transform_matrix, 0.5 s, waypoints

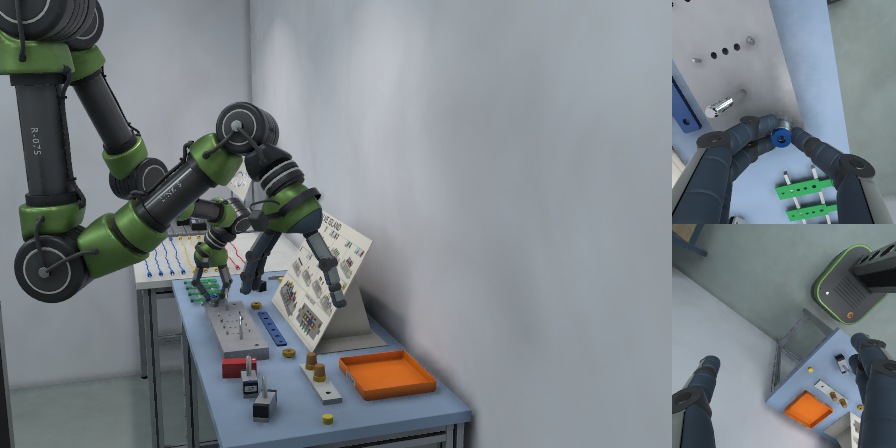R 401 -360 1147, 0 0 -100, -70 71 0, 126, tips 0 -75 146, 12 74 147, -12 74 147. L 393 560 857, 1 0 -100, -93 38 -1, 10, tips 0 13 144, 12 -14 147, -12 -14 146. Base. Camera 175 -1329 1453, 28 94 -21, 96 -29 0
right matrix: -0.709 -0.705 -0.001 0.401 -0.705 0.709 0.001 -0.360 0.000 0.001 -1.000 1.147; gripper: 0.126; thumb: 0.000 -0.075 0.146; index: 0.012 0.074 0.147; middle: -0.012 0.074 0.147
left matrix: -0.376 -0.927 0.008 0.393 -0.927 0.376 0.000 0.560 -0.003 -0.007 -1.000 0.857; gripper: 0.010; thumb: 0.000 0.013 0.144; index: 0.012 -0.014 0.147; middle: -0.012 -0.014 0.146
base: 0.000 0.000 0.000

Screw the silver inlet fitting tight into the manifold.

right matrix: -0.709 -0.705 0.002 0.401 -0.705 0.709 0.002 -0.360 -0.003 0.000 -1.000 1.147
left matrix: -0.446 -0.895 0.007 0.393 -0.895 0.446 0.000 0.560 -0.004 -0.007 -1.000 0.857; gripper: 0.000; thumb: 0.000 -0.014 0.128; index: 0.012 0.012 0.133; middle: -0.012 0.008 0.136
